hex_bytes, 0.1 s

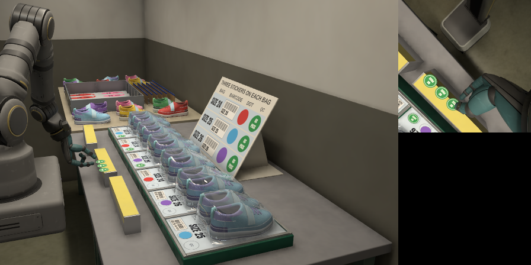R -340 475 1198, 85 42 33, -39 91 -15, 2, tips 13 29 104, 13 50 105, 6 37 62. Base. Camera 505, 0 30 95, 100 -1 0

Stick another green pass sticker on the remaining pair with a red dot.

8047F8824800800800FA4800800800800800800800800800800800800
